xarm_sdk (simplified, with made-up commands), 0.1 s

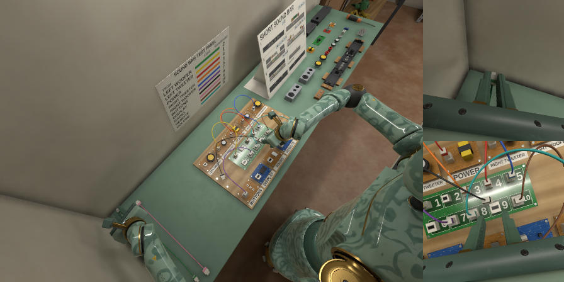R 554 -57 78, 42 -1 -91, 8 -100 5, 29. L 692 603 159, 81 25 -53, 29 -96 0, 11. Base. Camera 357 392 869, 40 -28 -87, -66 -75 -6
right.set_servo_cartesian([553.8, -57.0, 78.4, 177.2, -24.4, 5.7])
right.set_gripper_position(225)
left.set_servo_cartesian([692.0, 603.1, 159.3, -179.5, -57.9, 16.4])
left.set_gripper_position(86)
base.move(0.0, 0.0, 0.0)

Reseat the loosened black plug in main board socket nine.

right.set_servo_cartesian([561.6, -53.7, 72.5, 177.2, -24.4, 5.7])
left.set_servo_cartesian([691.8, 603.2, 159.5, -179.5, -57.9, 16.4])
left.set_gripper_position(1)
